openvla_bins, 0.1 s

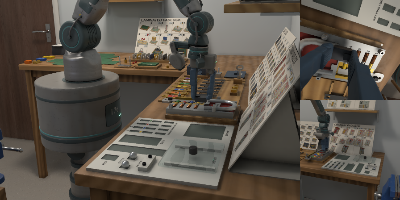R 161 -16 1229, -2 95 31, -95 -12 30, 37. Base. Camera 423, -3 -96 -29

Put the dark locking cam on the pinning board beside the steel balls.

116 132 116 128 128 128 75 128 128 128
